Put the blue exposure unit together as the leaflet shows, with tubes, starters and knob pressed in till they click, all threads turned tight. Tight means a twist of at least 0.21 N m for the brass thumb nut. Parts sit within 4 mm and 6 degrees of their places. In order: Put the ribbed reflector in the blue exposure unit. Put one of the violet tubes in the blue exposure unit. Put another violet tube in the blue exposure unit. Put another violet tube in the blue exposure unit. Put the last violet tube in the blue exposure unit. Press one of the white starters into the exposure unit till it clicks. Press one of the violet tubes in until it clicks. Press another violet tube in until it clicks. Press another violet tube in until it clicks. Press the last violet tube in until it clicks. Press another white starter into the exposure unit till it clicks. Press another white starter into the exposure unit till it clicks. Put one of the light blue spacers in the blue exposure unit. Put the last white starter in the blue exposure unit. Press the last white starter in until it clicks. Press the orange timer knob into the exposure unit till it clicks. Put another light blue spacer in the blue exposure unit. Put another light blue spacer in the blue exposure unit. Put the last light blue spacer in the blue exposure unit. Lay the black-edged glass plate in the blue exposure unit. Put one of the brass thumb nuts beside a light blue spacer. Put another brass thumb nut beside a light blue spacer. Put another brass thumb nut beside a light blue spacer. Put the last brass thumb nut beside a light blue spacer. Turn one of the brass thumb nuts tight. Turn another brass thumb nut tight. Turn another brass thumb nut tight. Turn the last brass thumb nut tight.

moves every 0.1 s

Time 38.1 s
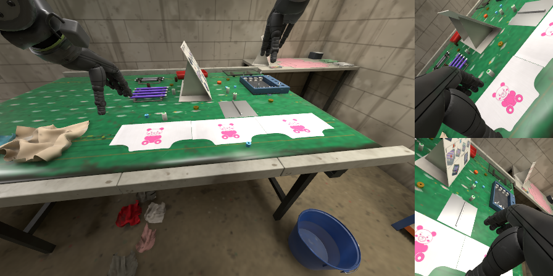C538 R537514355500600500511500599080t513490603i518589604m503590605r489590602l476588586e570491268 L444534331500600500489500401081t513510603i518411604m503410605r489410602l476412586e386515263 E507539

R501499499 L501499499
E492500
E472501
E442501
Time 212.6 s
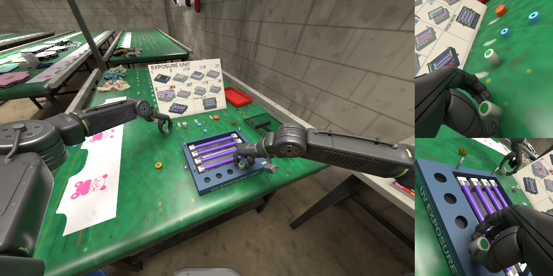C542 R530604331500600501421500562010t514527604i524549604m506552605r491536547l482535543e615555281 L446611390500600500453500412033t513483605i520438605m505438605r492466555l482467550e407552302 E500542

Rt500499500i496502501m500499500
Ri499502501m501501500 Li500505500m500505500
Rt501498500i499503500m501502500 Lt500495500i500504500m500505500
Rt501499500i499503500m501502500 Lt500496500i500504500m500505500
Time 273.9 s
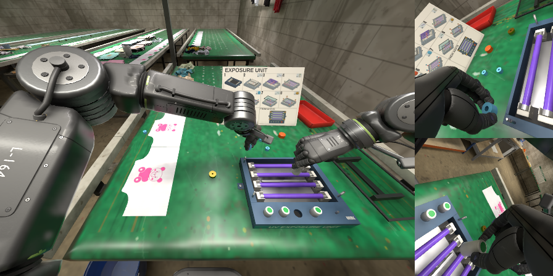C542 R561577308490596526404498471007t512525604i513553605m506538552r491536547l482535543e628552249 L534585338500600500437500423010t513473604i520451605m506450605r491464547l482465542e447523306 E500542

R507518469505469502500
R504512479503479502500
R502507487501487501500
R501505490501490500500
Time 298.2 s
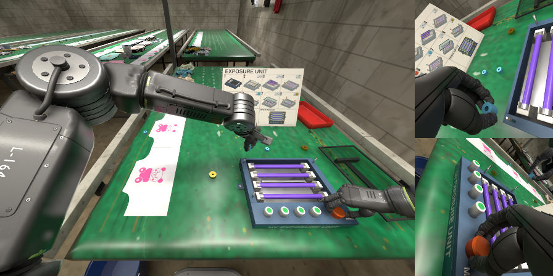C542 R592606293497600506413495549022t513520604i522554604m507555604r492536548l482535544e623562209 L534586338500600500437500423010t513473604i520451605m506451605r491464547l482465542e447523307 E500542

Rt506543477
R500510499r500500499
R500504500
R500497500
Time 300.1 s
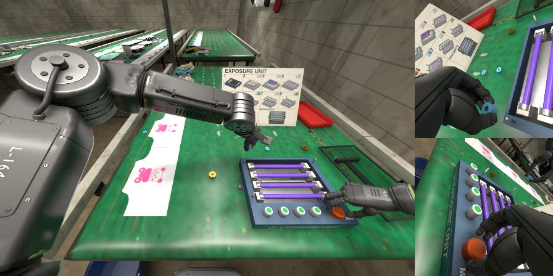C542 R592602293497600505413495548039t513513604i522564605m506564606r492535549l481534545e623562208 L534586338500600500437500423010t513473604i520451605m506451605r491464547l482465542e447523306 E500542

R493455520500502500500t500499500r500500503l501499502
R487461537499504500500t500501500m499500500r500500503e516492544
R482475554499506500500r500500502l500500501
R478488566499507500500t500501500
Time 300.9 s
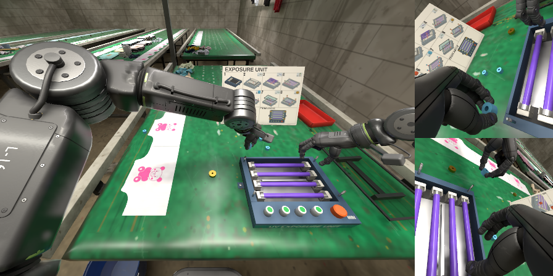C542 R581586328498600502420498560040t513513604i520566605m505566605r492535555l482533548e628553247 L534584338500600500437500423010t513473604i520451605m506451605r491464547l482465542e447522306 E500542

R475500576500510499500
R475500575500510499500l501500501
R475500575500510499500
R475502575500509499500
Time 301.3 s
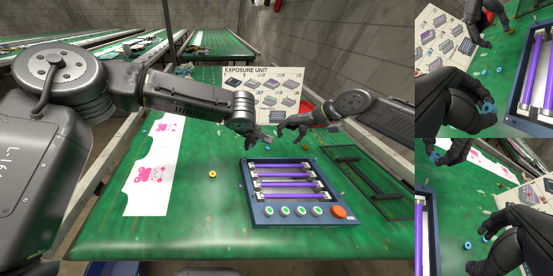C542 R573587354499600500427499569040t513513604i520566605m505566605r492534556l482533549e620550271 L534585338500600500437500423010t513473604i520451605m506451605r491464547l482465542e447522306 E500542

R476506575500509499500e457495565
R479517564500508499500
R484534547501506499500
R491545528
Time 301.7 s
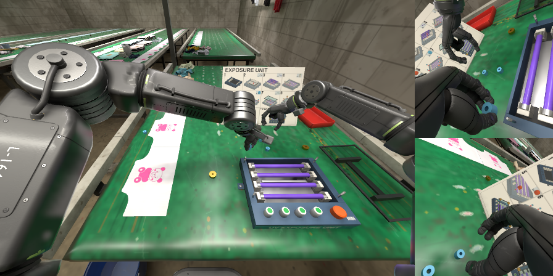C542 R566592376499600499434500575040t513513604i520566605m505566605r492534556l482533550e607550290 L534585337500600500437500423010t513473604i520451605m506451605r491464547l482465542e447522305 E500542

R496548513
R499538504
R500523500
hold
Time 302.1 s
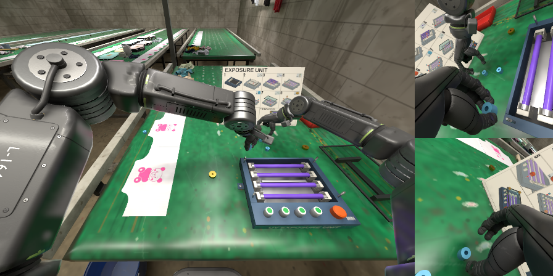C542 R564606379499600500435500576040t513513604i520566605m505566605r492534556l482533550e604556293 L534585337500600500437500423010t513473604i520451605m506451605r491464547l482465542e447522305 E500542

hold
hold
hold
hold
R498507498500500499500t500503500i500497500m500497500
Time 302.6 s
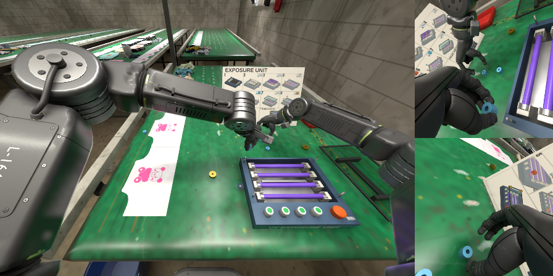C542 R565607380500600500435500576040t513513604i520566605m505566605r492534556l482533550e605557293 L534585337500600500437500423010t513473604i520451605m506451605r491464547l482465542e447522306 E500542

R498515497t500505500i500495500m500495500
R498521497e498506501
R499522498t500505500m500498500
R499515499t501519495i499491498m500491497r500500498l500500499
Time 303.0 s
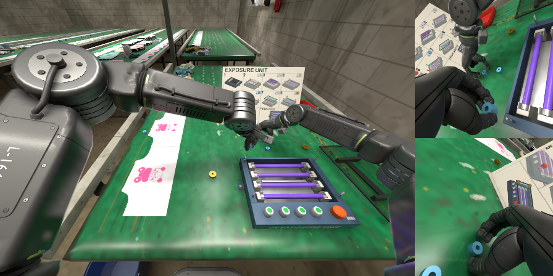C542 R564614379500600500435500576030t513518604i520561605m505561605r492534556l482533550e604558293 L534585337500600500437500423010t513473604i520451605m506451605r491464547l482465542e447522306 E500542

Rt500504500i499497500m500498500r500500499l500499500
Rt500497500i500501500m500500501r500500501
Rr500500501l500500501
Rt500494501 Lt501485495i498507497
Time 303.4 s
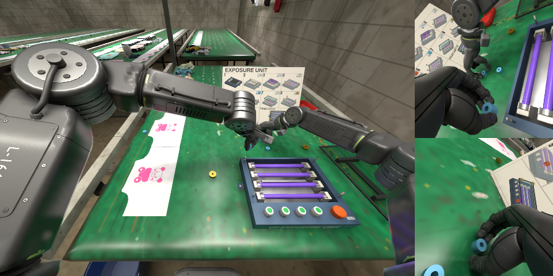C542 R564615379500600500435500576027t513520604i520560605m505559606r492534556l482533550e604559293 L534585337500600500437500423010t513473604i520451605m506451605r491464547l482465542e447522306 E500542

Rm500501500
R498499499
R497499501
R497499501500501500500
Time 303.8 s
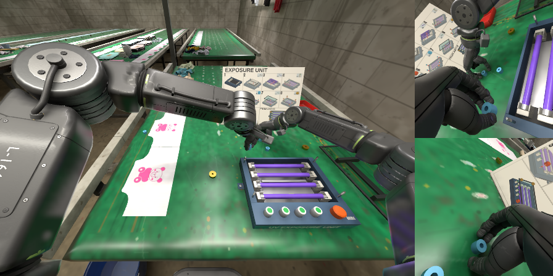C542 R564615379500600500435500576029t513518604i520560605m505560605r492534556l482533550e604559293 L534585337500600500437500423010t512473604i520451605m506451605r491464547l482465542e447522306 E500542

hold
hold
R499499499
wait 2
Rt500506500i500496500m500495500
Lt503486495i498507498
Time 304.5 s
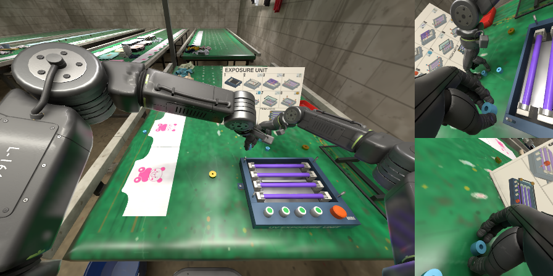C542 R564615380500600500435500576029t513518605i520560605m505560605r492534556l482533550e603559294 L534585337500600500437500423010t512473604i520451605m506451605r491464547l482465542e447522306 E500542

Ri500496500m500495500
Rt500504500i500496500m500494500
Rt500504500i500496500m500495500
Rt500504500i500496500m500494500 Lt502488496
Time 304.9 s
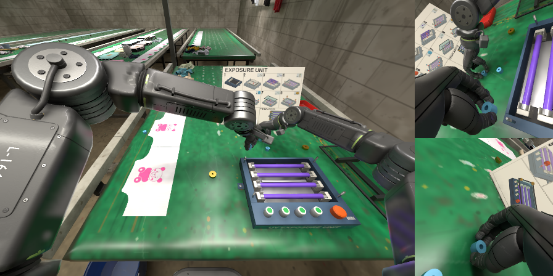C542 R564615380500600500435500576015t513525605i520554605m505552606r492534556l482533550e603559294 L534585337500600500437500423010t513472604i520450606m506450605r491464547l482465542e447522306 E500542

Rt500504500i500495500m500494500
Rt500499500i500495500m500499500
Rt500501499i500499500m500498499
Rt500508498i499499499m500497498r500500499
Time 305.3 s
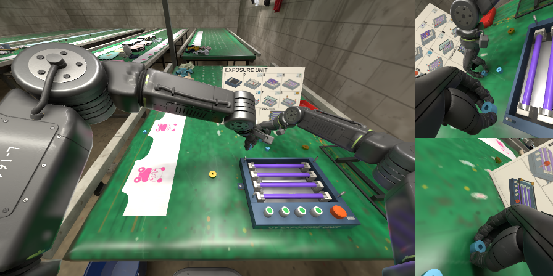C542 R564615380500600500435500576013t513525605i520551606m505550606r492534556l482533550e603559294 L534585337500600500437500423010t513473604i520450605m506450605r491464547l482465542e447522306 E500542

Rt501514496i499498498m500494497r500500498l500500498
Rt501512497i499497499m500495498r500500497l501500498
R499497499i499495499 L499505499
R499494499r500500498l501500498 L499514499
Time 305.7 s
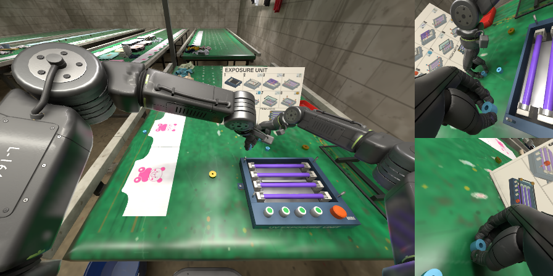C542 R564615380500600500435500576010t513528604i520552605m505549606r492534553l483533548e603559294 L534585337500600500437500423010t513473604i520450606m506450605r491464547l482465542e447522306 E500542

R499486499t500509497m499494497r500500498 L499522499
R499475499r500500498l500500498 L499526498
R499461499 L499522498
R499449499m500495498r500500498l500500498 L499513498
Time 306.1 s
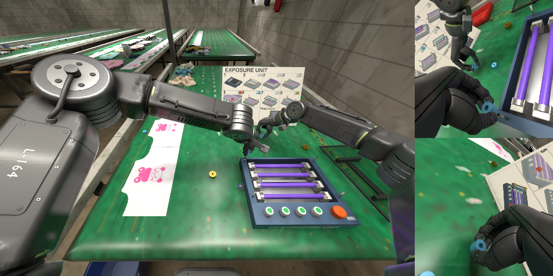C542 R564608380500600500435500576010t513528604i520552605m505549605r492533551l482533546e604556293 L534593337500600500437500423010t513473604i520450606m506450605r491464547l482465542e448526307 E500542

R504444493e504476496 Lt500488496i498509497
R512446484
R523457471r500501498l500501498
R533473460t500510497i499495498
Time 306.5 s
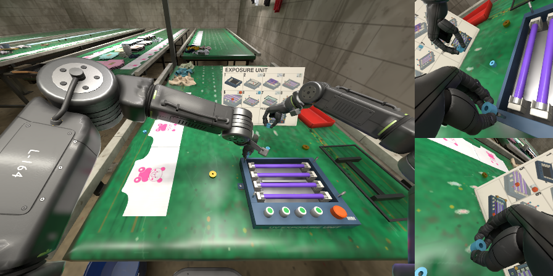C542 R568590376500600500436500576010t513528604i520552605m505549605r492533549l482533544e608549289 L534595337500600500437500423010t512473604i520451605m506450605r491464547l482465542e448527308 E500542

R541487452t500512497i499494498m500494498
R545496448t500513496m500493497r499501499l500501499
R546499445i499494498
R546499445
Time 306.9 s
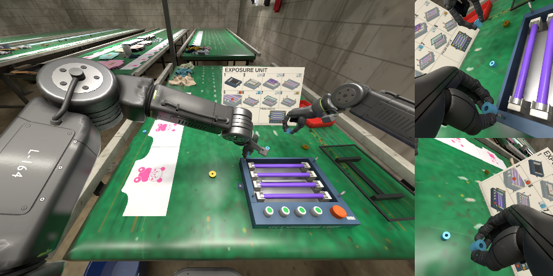C542 R582587359500600501436500576010t513528604i520551605m505549606r491535548l482535543e620550272 L534595337500600500437500423010t512473604i520451605m506450605r491464547l482465542e448527308 E500542

R547501445r500501499
R546504446
R538512454
R525522469
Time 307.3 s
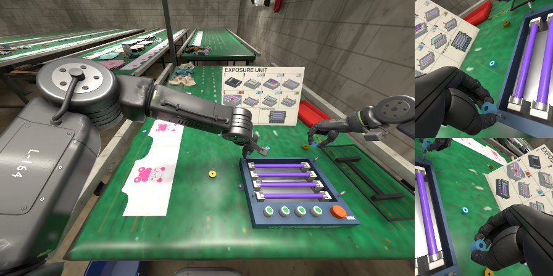C542 R598588342500600501436500576010t513528604i520551605m505549606r492536547l482535543e627553253 L534595337500600500437500423010t512473604i520451605m506450605r491464547l482465542e448527308 E500542

R513524483
R505517493t500509497i499496499m500495498r500501500
hold
hold
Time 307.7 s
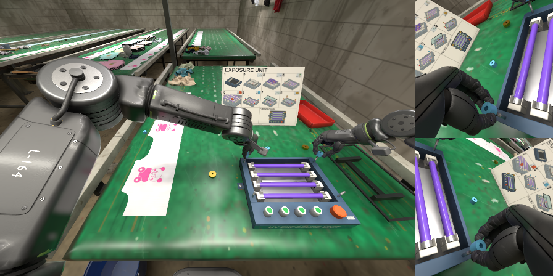C542 R601595338500600500435500576010t513528604i520551605m505549606r492536547l482535543e628554249 L534595338500600500437500423010t512473604i520451605m506450605r491464547l482465542e448527308 E500542

hold
Lt503488496
L499500499
R499501499 L499502499
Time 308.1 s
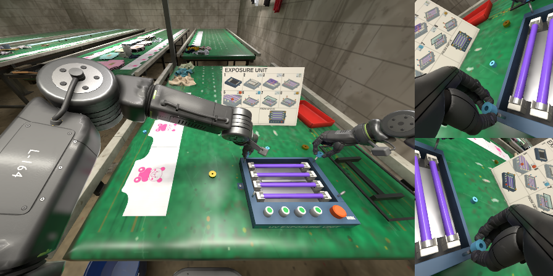C542 R601595338500600500435500576010t513528604i520552605m505549606r492536547l482535543e628554249 L534595338500600500437500423010t513473604i520451605m506451605r491464547l482465542e448527308 E500542

R500503499 L498504499
R500505499 L498506499
R500506500 L498506499
R500506500 L499507499
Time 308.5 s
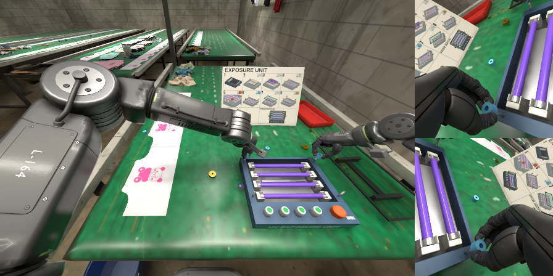C542 R602597338500600500435500576010t513528604i520552605m505549606r492536547l482535543e628554249 L534597338500600500437500423010t513473604i520451605m506451605r491464547l482465542e448528308 E500542

R499506499 L499507499
R499506499 L499507499
R499506499 L499507499
R499506499 L499507499
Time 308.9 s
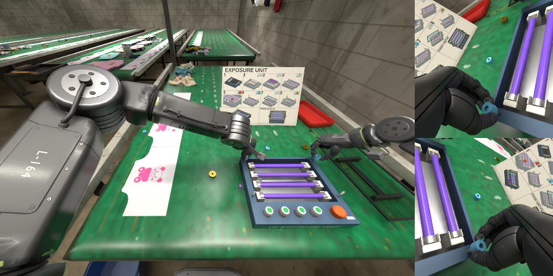C542 R602599338500600500435500576010t513528604i520552605m505549606r492536547l482535543e628555249 L534599338500600500437500423010t513473604i520451605m506451605r491464547l482465542e448530309 E500542

R499506499 L499507499e504503501
R499506499 L499506499e504501500
R499506499 L499506499
R499499499 L499499499
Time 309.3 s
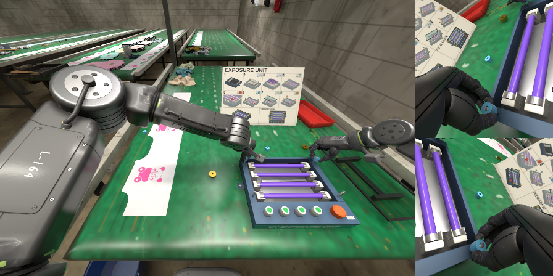C542 R602602338500600500435500576010t513528604i520552605m505549606r492536547l482535543e628555249 L534602338500600500437500423010t513473604i519451605m506451605r491464547l482465542e449530309 E500542

Lt501487496m500505498
hold
hold
hold
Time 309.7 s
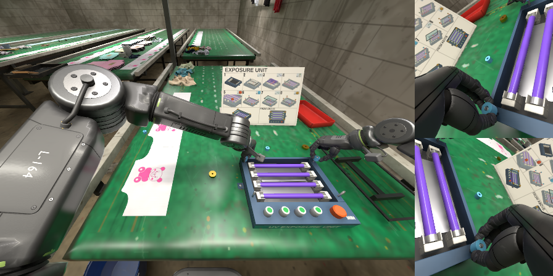C542 R602601338500600500435500576010t513528604i520552605m505549606r492536547l482535543e628555249 L534601338500600500437500423010t512473604i519451605m506451605r491464547l482465542e449529309 E500542

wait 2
R499500499
R499503499
R499505499
R500506499
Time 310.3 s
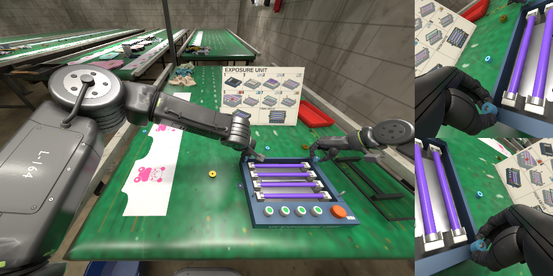C542 R602602338500600500435500576010t513528604i520552605m505549606r492536547l482535543e628555249 L534601338500600500437500423010t512473604i519451605m506451605r491464547l482465542e449529309 E500542

R500506499
R499507499
R499505499
R499503499
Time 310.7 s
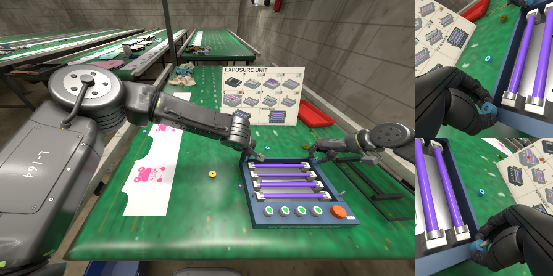C542 R602604338500600500435500576010t513528604i520552605m505549606r492536547l482535543e628555249 L534601338500600500437500423010t512473604i519451605m506451605r491464547l482465542e449529309 E500542

hold
hold
hold
L499494499
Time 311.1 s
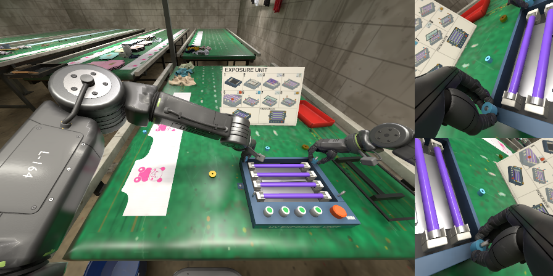C542 R602605338500600500435500576010t513528604i520552605m505549606r492536547l482535543e628555249 L534601338500600500437500423010t512473604i519451605m506451605r491464547l482465542e449530309 E500542

L499488499
L499484499
L499484499
L499488499
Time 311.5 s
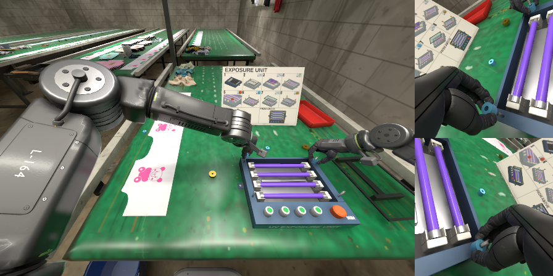C542 R602605338500600500435500576010t513528604i520552605m505549606r492536547l482535543e628555249 L534596338500600500437500423010t512473604i519451605m506451605r491464547l482465542e448528308 E500542

hold
hold
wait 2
L499501499
L499503499
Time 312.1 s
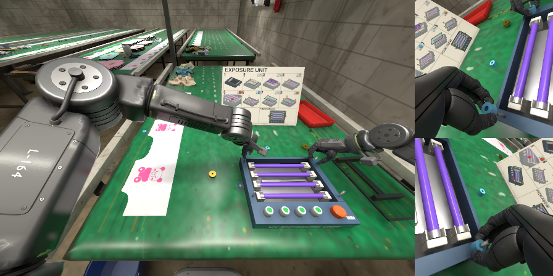C542 R602605338500600500435500576010t513528604i520552605m505549606r492536547l482535543e628555249 L534595338500600500437500423010t512473604i519451605m506451605r491464547l482465542e447527308 E500542

L499505499
L499506499
L499507499
L499507499
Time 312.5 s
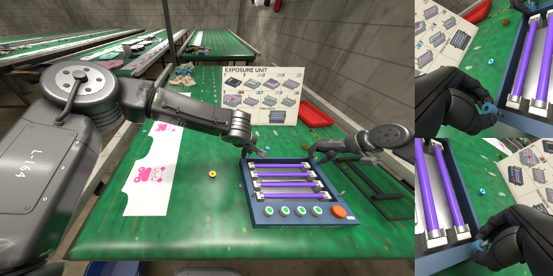C542 R602605338500600500435500576010t513528604i520552605m505549606r492536547l482535543e628555249 L534597338500600500437500423010t512473604i519451605m506451605r491464547l482465542e448528308 E500542

L499507499
L499507499
L499507499
L499507499
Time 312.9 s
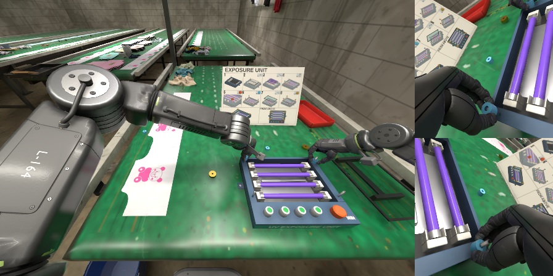C542 R602605338500600500435500576010t513528604i520552605m505549606r492536547l482535543e628555249 L534600338500600500437500423010t512473604i519451605m506451605r491464547l482465542e448530309 E500542

L499506499
L499506500
L499506500
Rt500508498i500495498 L499507499
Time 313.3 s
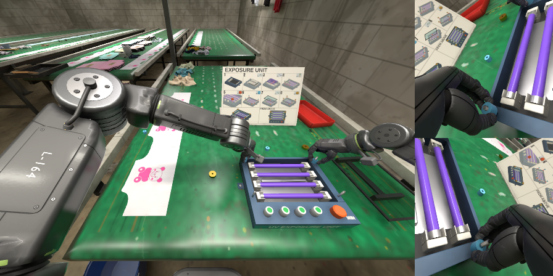C542 R602605338500600500435500576010t513528604i520552605m505549606r492536547l482535543e628555249 L534602338500600500437500423010t512473604i519451605m506451605r491464547l482465542e448531309 E500542

L499507499
L499507499
hold
hold
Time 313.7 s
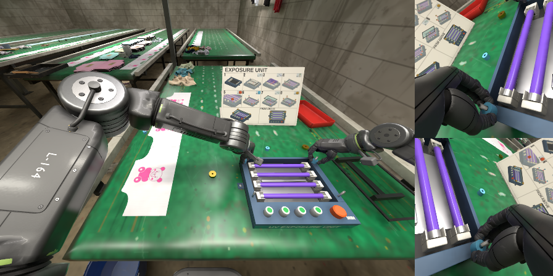C542 R602605338500600500435500576010t513527605i520551605m505549606r492536547l482535543e628555249 L534605338500600500437500423010t512473604i519451605m506451605r491464547l482465542e449533310 E500542

hold
hold
R499498499t500505499i499498499m500498499 L499499499t501494499i499504499m500503499
Rt500499500i500499500m500499500 Lt500501500i500501500m500501500
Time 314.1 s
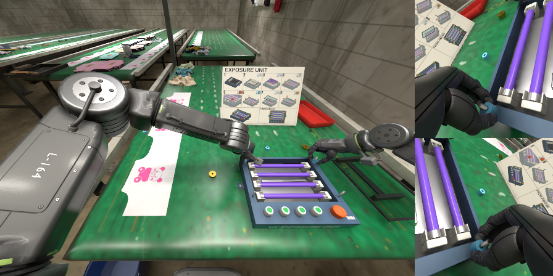C542 R602605338500600500435500576011t512527605i520551605m505549606r492536547l482535543e628555249 L534605338500600500437500423011t512474604i520451606m506451605r491464547l482465542e449533310 E500542

Ri500501500m500501500 Li500499500m500499500
R499496499t500498500i500502500m500502500 L499496499t500501500i500498500m500498500
R499485499t500498500i500502500m500502500 L499484499t500501500i500497500m500497500e500489497
R498471500t500497500i500503500m500503500 L497469500t500502500i500497500m500496500e496481494
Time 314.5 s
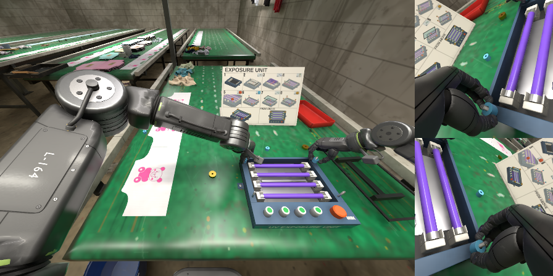C542 R602602338500600500435500576015t512525605i520553605m505552606r492536547l482535543e628555249 L534602338500600500437500423015t512476604i520448606m506448605r491464547l482465542e448532309 E500542

R491458504t500493499i500508500m500509499r500498502l500499503 L488456504500499500500t500507500i500491500m500490500r500500502l500502502e486476492
R482453511i500506500r500499503 L475453510500498500500m500492500r500501503l500502504e475477491
R468463522t500496500r500498506l500499505 L458464519500496500500t500504500r500502506l500501503e463485492
R455477532500499500500r500500504l500499504 L444480526500494500500r500501503l501501505e455493492
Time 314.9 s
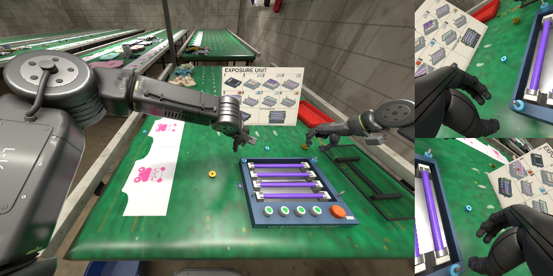C542 R595589344500600500435500576028t512519604i521560605m505560605r492534551l482534547e627553254 L524588342500600500439500421030t512482604i520440606m506440605r492466551l481467546e441524307 E500542

R446490538l500500503 L435492531500492500500e451500492
R443497541r500500502 L430497532500491500500r500500502e451504491
R443505541l501500501 L429499532500490500500e453506489
R446514538r500500502l501499502 L429499532500490501500l500500501e456508488
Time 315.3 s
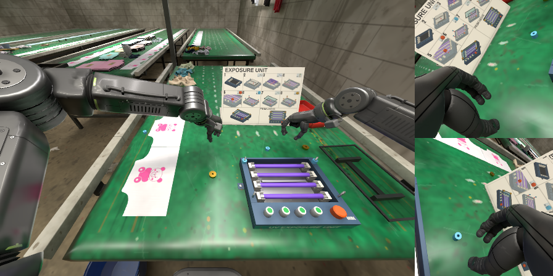C542 R576588357500600499435501576029t512518605i521560605m505560605r492534554l482533549e621551270 L501587353501600500448500415030t512482604i520439606m506440605r492466553l482467549e424524303 E500542

R458528528l500500501 L429499533500490501500r500500502l500500501e459509487
R473540518r500500501l500500501 L429499533500491501500e463510487
R487544508r500499501 L429499533500491500500e466511487
R495541502 L429499532500491500500r500500501e470511487
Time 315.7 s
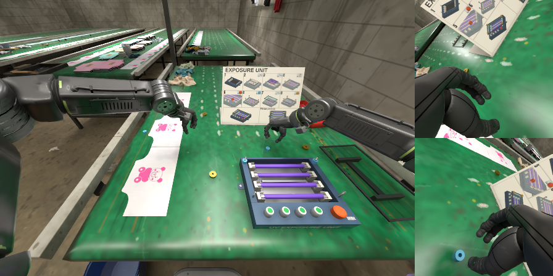C542 R568601363500600499435501576029t512519605i521560605m505560605r492534555l482533550e616554280 L477587365501600500458500409030t512482604i520439606m506440605r492466555l482468550e410528298 E500542

R499527499 L429499533500490501500
L429500533500490501500
L429500533500490501500
L429500532501491500500
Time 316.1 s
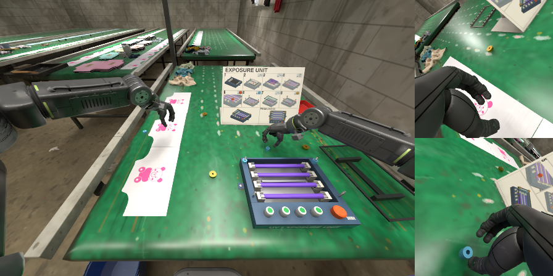C542 R568606363500600500435500576029t512519605i521560605m505560605r492534556l482533550e616556280 L453587376500600499468499405030t512482604i520439606m506440605r492466555l482468550e402532294 E500542

L429500533501491500500e491513498
L429500533501491500500
L430502533501490501500
L433507531501491501500
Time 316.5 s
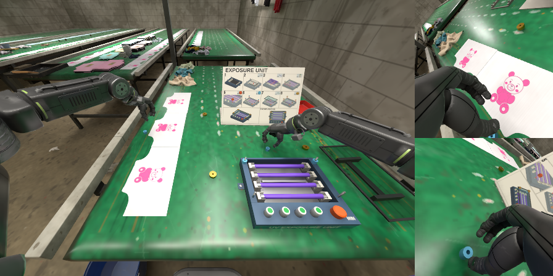C542 R568606363500600500435500576029t512519605i521560605m505560605r492534556l482533550e616557280 L429588388500600500479500402030t512482604i520439606m506440605r492466555l482468550e399537294 E500542

L447523524500493501500
L463539517
L480546509e507526508
L492543504501499501500e506521507
